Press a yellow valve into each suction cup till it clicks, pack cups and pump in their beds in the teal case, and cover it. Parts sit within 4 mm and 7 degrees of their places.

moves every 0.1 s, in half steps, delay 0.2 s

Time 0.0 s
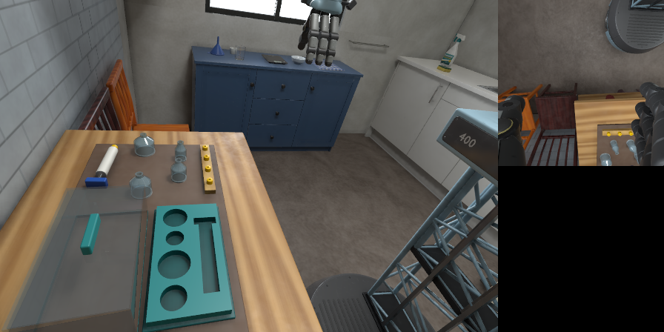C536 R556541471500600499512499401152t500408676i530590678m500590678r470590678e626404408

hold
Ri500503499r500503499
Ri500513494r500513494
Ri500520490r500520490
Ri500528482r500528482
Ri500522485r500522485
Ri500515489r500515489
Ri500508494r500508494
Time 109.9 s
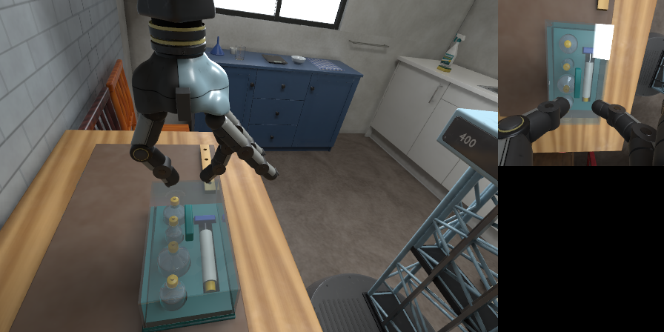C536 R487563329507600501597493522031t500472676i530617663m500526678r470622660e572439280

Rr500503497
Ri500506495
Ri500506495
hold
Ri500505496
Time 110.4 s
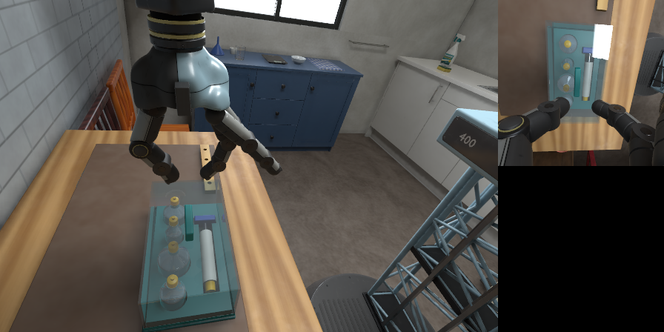C536 R487563329508600501597492522031t500472676i530617663m500526678r470625656e572439280

Ri500505496
Ri500505496
Ri500504496
Ri500503497
hold
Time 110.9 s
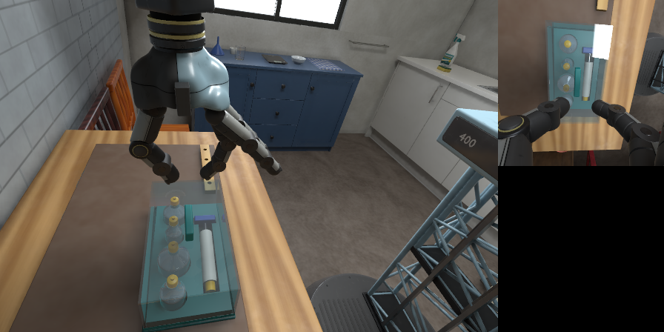C536 R487563329508600501597492522031t500472676i530622659m500526678r470625656e572439280

hold
hold
hold
hold
hold
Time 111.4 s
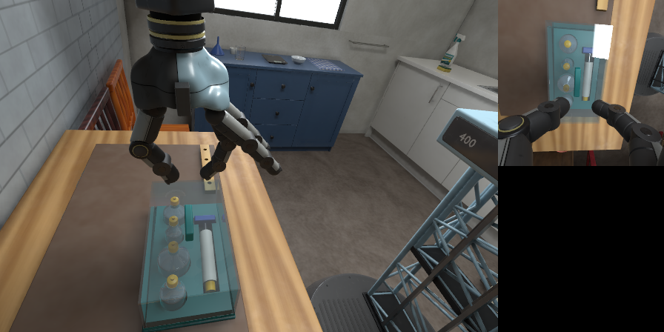C536 R487563329508600501597492522031t500472676i530624657m500526678r470625656e572439280

done
